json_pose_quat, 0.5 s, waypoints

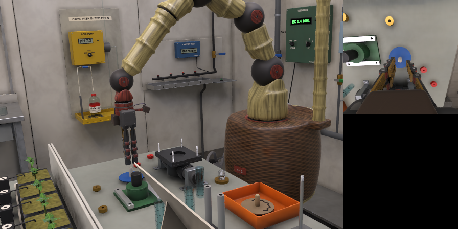R 591 -185 87, -1 1 -100, -21 -98 0, 33. Camera 1183 867 513, -59 -78 -23, -79 61 -5
{"arm": {"position": [0.591, -0.185, 0.087], "rotation": [0.002, -0.995, 0.104, 0.006], "gripper": 0.033}}

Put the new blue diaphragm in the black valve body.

{"arm": {"position": [0.590, -0.181, 0.041], "rotation": [0.001, -0.995, 0.104, 0.004]}}
